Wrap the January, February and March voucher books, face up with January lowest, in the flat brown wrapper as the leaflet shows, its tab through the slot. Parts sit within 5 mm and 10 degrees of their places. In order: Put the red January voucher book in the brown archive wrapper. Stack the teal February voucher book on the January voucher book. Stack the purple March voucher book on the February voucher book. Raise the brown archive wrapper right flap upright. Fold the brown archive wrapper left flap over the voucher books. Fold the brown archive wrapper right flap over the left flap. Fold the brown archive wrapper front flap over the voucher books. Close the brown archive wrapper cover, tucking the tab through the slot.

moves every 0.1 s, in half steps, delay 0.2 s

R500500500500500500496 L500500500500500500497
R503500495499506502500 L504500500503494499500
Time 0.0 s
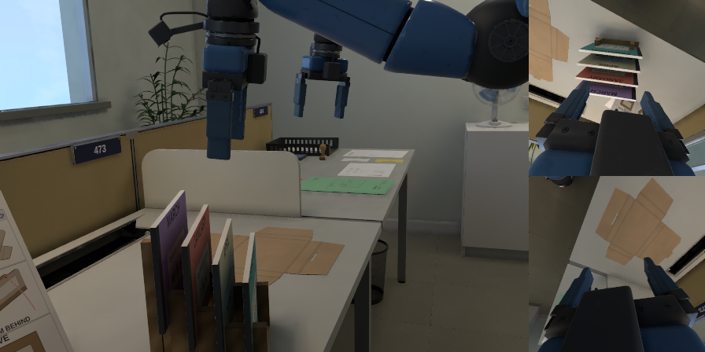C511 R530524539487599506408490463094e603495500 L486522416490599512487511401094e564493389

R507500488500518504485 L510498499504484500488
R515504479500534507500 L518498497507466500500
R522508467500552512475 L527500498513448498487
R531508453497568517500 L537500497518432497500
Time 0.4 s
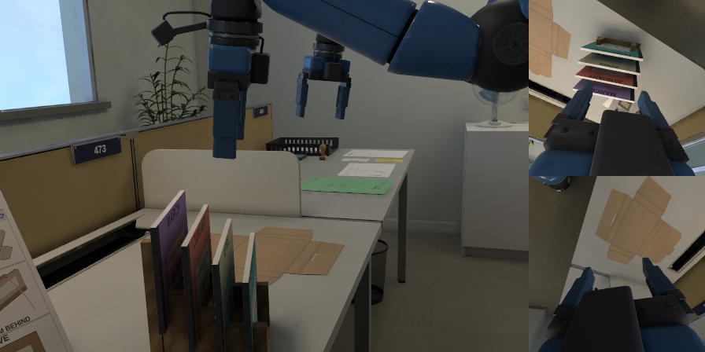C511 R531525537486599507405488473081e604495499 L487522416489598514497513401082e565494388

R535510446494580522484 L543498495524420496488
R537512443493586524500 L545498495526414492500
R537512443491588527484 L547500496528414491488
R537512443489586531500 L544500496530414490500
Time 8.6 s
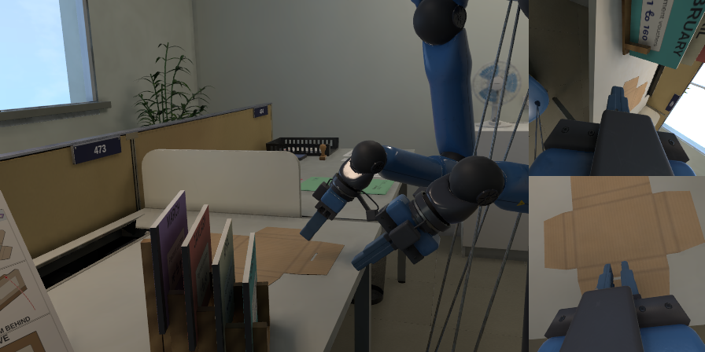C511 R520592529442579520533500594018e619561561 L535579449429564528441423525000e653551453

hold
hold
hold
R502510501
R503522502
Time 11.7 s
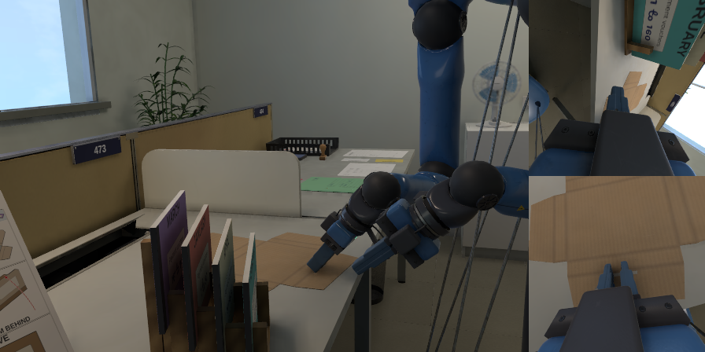C511 R523603509445578531548500587016e605565553 L535580449429564528441423525000e653553453

R496494488498494496500
R486484485493486496500
R478476482490476497503
R469472474488464497500
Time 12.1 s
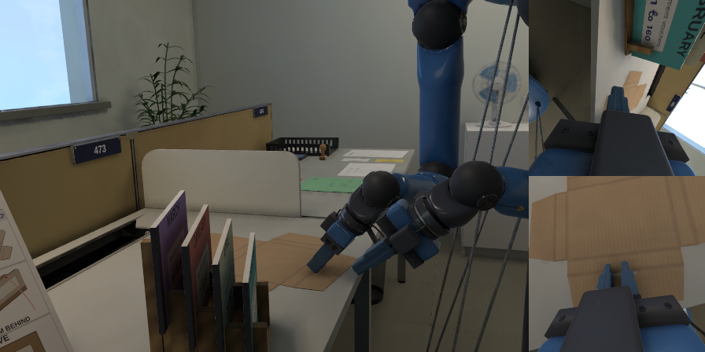C511 R522603508445578529547500588018e604566553 L535580448429564528441423525000e653553453

R458472465482452499500
R453474458479444499500
R451474454480440502500
R449472453479440508500
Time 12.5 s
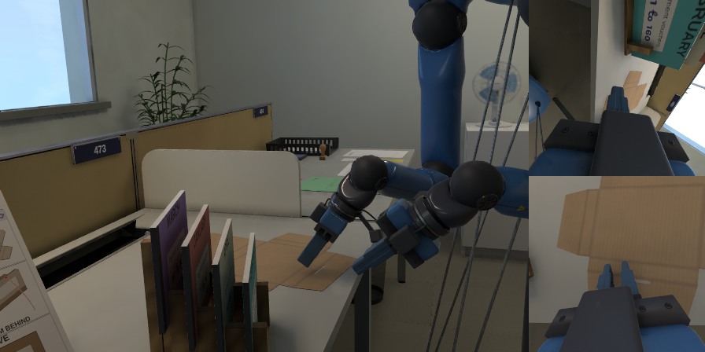C511 R515597502442582506522508597021e605565553 L535580449429564528441423525000e653553453

R449472453477440512503
R450470456477440514500
R451468457477442519500
R452470455476444521500
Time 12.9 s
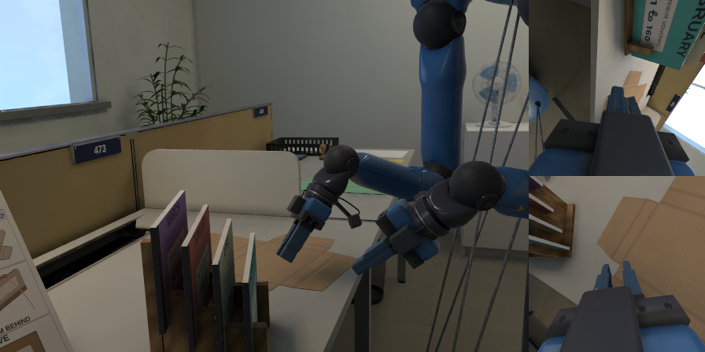C511 R506592493444578472482522596024e604566550 L535580449429564528441423525000e653553453

R452470455474446524500
R453466458474448528500
R455466459473450530503
R456466460470452531500
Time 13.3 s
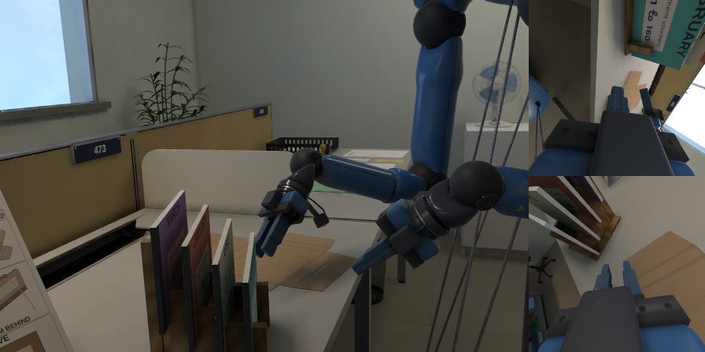C511 R493584482457559432435532569024e593565546 L535580449429564528441423525000e653553453

R455464462468454534500
R455462462466458538500
R456464464466462538500
R464470471469470533500
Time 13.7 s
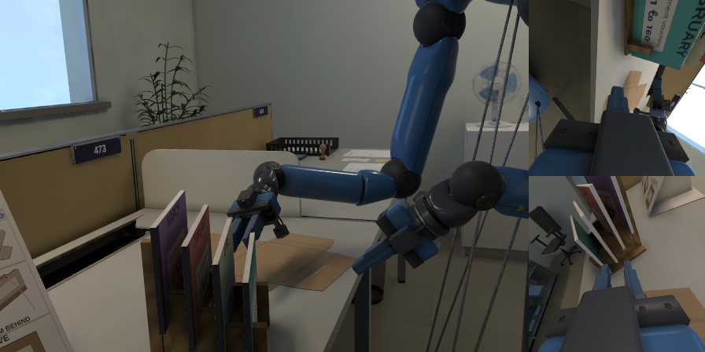C511 R483577473475532409409524533027e575562543 L535580449429564528441423525000e653553453

R471474478475476527500
R481482484482484517500
R489490491489490510500
R496496495
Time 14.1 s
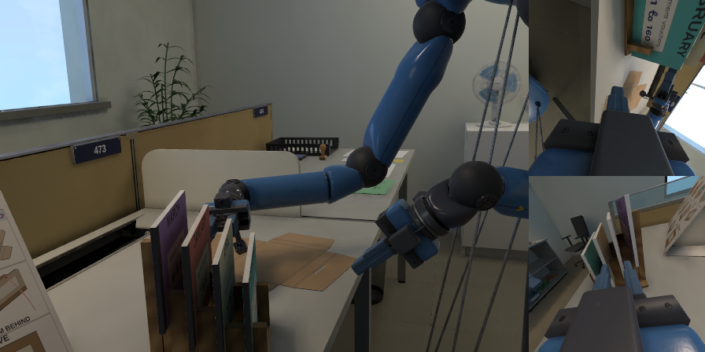C511 R475570467492508401401507508027e555553540 L535580449429564528441423525000e653553453

R499498497499500502500
hold
hold
hold
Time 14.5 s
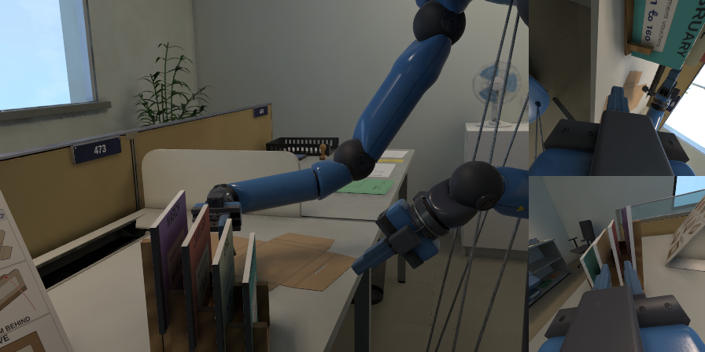C511 R473568465498500400400500502027e550550539 L535580449429564528441423525000e653553453

hold
R500500493
R501500482
R501500468
R499500460
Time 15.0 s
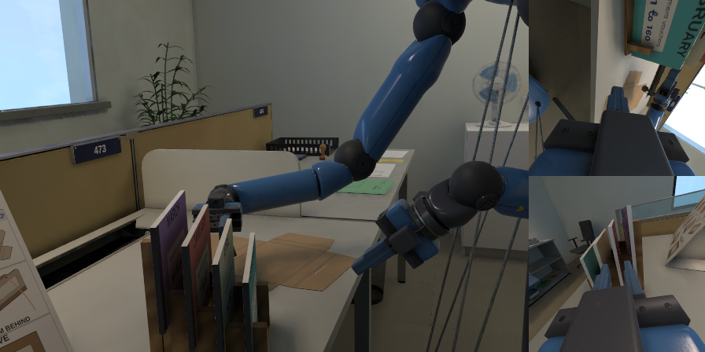C511 R473568465498500400400500502027e550550538 L535580449429564528441423525000e653553453

R501498456
R499500460
R499500467
R501500475
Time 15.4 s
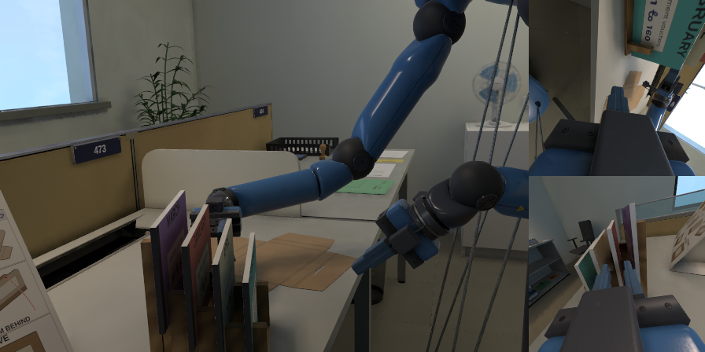C511 R473568456498500400400500502027e549548535 L535580449429564528441423525000e653553453

R500498484
R498498492
R499500497
hold
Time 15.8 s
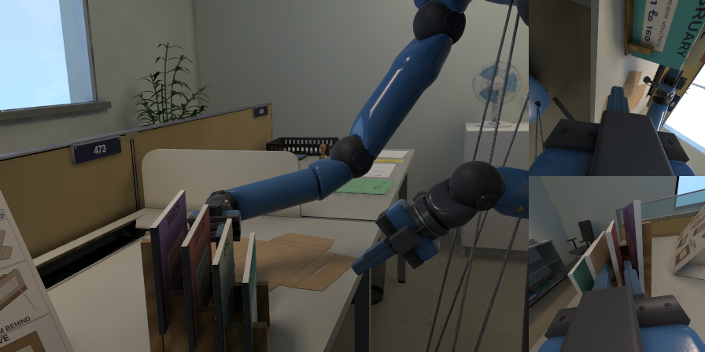C511 R473568450498500400400500502027e547547532 L535580449429564528441423525000e653553453

R500500500500498500473
hold
hold
hold
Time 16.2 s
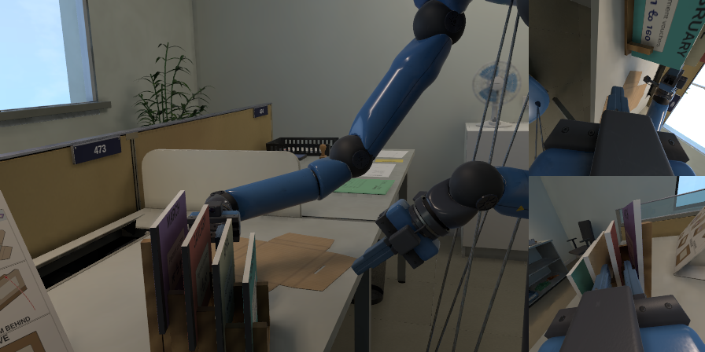C511 R473568450499500400400500501027e547546531 L535580449429564528441423525000e653553453

hold
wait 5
R503500499
hold
hold
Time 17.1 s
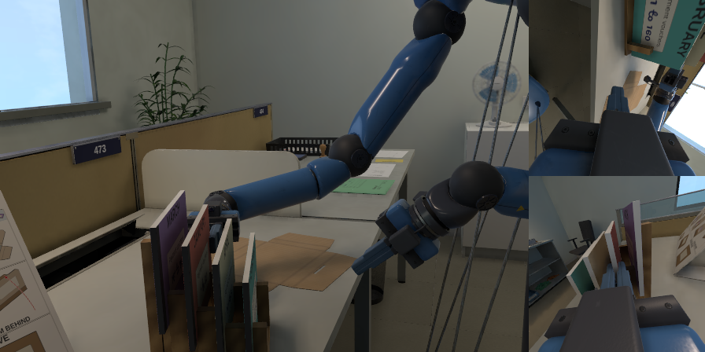C511 R473568450499500400400500501007e546546531 L535580449429564528441423525000e653553453

hold
R502494501
R501486505500500500500
R502472515497500501500
R502458524493500500500
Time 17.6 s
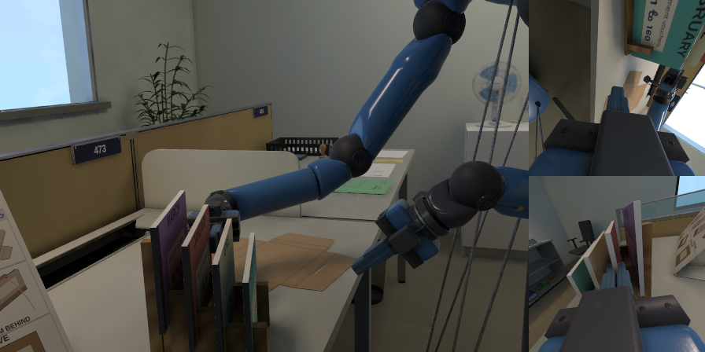C511 R473568450498500400400500502007e547547532 L535580449429564528441423525000e653553453

R502444539486500501500
R502434550478500501500
R502432559477498500500
R501434564475498499500
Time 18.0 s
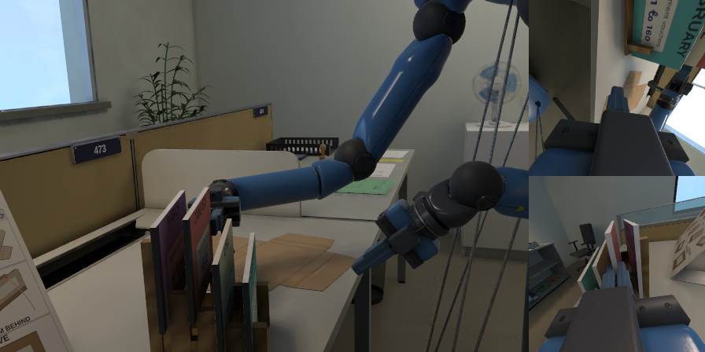C511 R473560455498496400400500502007e550549535 L535580449429564529441423525000e653553453

R500442554478500501500
R501456540483500501500
R500474523488500500500
R500488512
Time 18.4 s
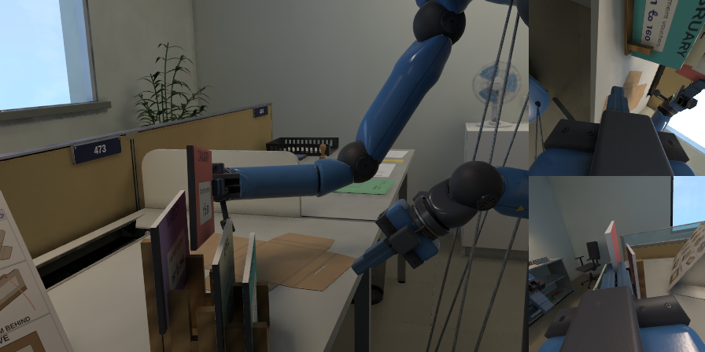C511 R473546468499480402400500501007e552552540 L535580449429564529441423525000e653553453

R501494503497500501500
hold
R501498498497500501500
hold
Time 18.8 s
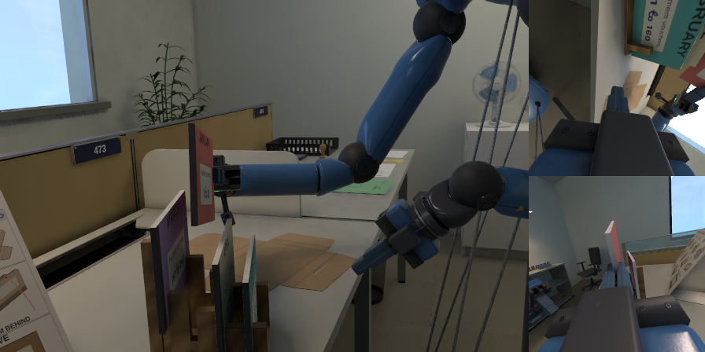C511 R473543472499475403400500501007e553552541 L535580449429564528441423525000e653553453

R501498503
R503496511498502496500
R505494522499504490500
R510492541500506484500
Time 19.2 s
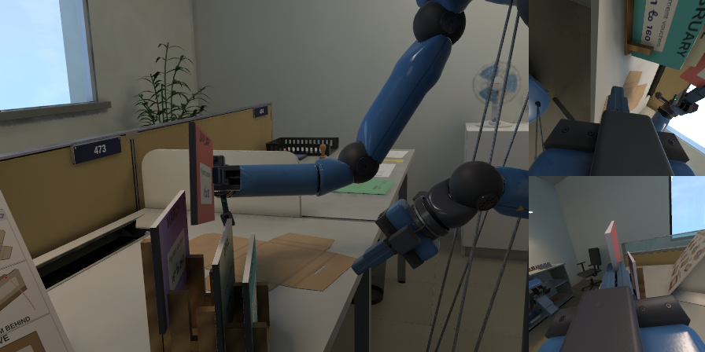C511 R473543472499474403400500501007e553552541 L535580449429564528441423525000e653553453

R514490558502508478500
R518488571500510472500
R519486581501512468500
R519486584502512466500
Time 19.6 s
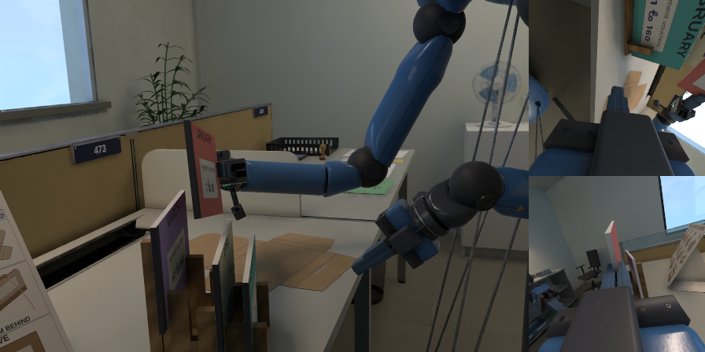C511 R475541480491477403401512506007e560556545 L535580449429564529441423525000e653553453

R520488580502512466500
R520494568502512466500
R518502555502512469500
R514510539502514469500
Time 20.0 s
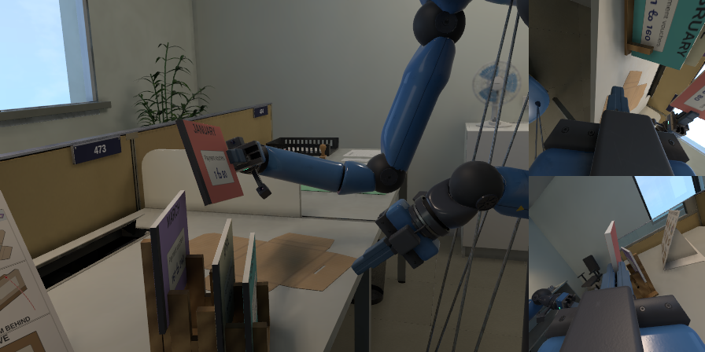C511 R479539499476484404409537517007e572561550 L535580449429564529441423525000e653553453

R512516526503514467500
R513522517505514468500
R512524514505514468500
R512524512505514468500
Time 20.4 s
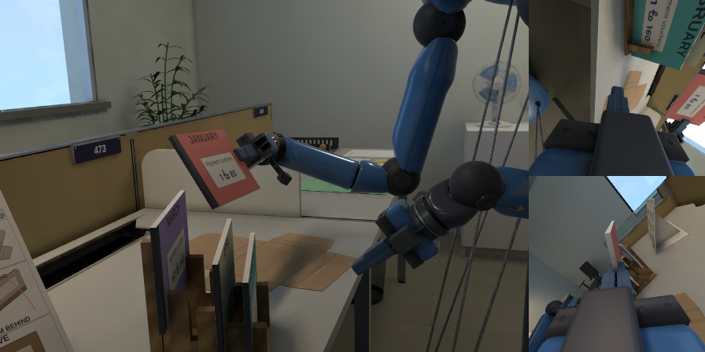C511 R483541508463495407423558527007e581564551 L535580449429564528441423525000e653553453

R513524513505514468500
R513526513505514468500
R513526513504514470500
R515526514504514470500
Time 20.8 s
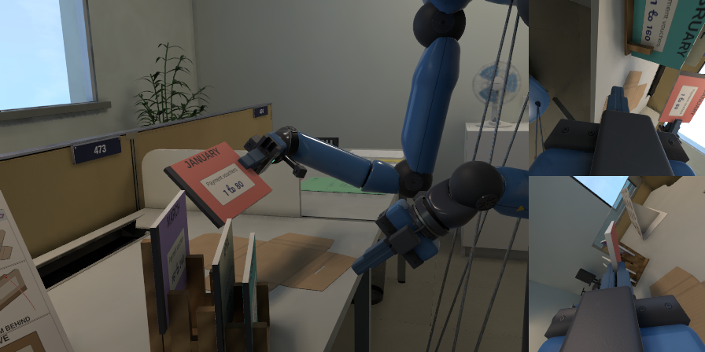C511 R485546511455509411441572538007e588565550 L535580449429564528441423525000e653553453

R515524514507514469500
R516524516507514469500
R518522520505514468500
R520518526506514466500
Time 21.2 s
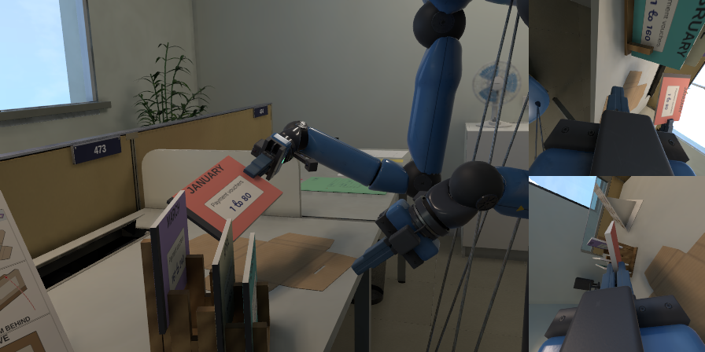C511 R489553514449528419468582548007e592565550 L535580449429564528441423525000e653553453

R522516530508512467500
R523516535507512469500
R522514537505512468500
R525512536506512466500
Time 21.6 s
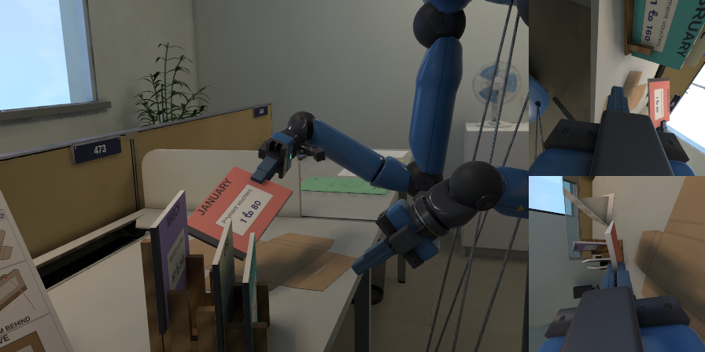C511 R493558520450546427496583555007e593565550 L535580449429564528441423525000e653553453

R525512536508510467500
R521512531508510472500
R518508525504508477500
R513506517502506485500
